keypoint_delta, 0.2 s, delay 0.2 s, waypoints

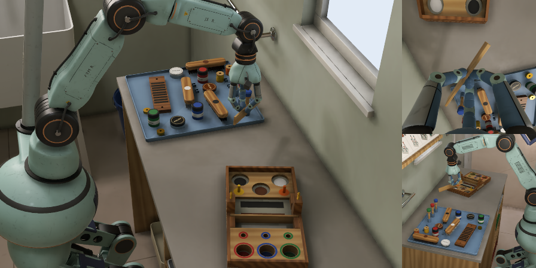R 127 1035 1459, 0 99 -15, -87 7 48, 3, tips 0 -12 146, 6 5 144, -6 5 144. Base. Camera 1189, 0 61 79, 100 0 0

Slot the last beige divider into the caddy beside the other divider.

R508506439494497486508499490t500510495i492494495m508494494 B500500500
